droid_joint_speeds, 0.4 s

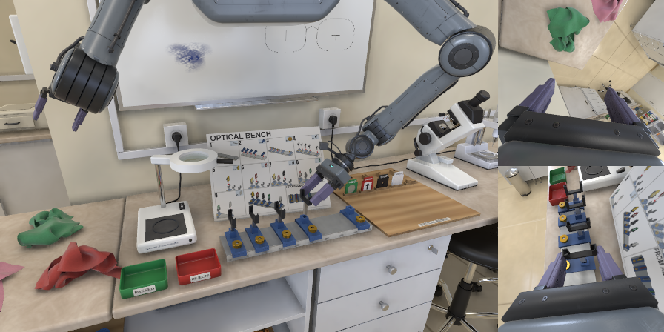R joints -42 39 -22 97 -48 -4 148, 7 -151 124, -12 74 -66, 99 16 0, 57. L joints -41 17 33 129 14 -88 0, 191 592 351, 0 57 -82, -48 72 50, 94. Torso joints 672. Base. Camera -766 142 562, 91 -13 -39, -14 -99 -2

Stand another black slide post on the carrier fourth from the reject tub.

[0.09, -0.07, -0.05, -0.19, -0.01, 0.07, -0.07, 0.50, 0.00, 0.00, 0.00, 0.00, 0.00, 0.00, 0.00, 0.00, 0.000, 0.000, 0.000, 0.000]
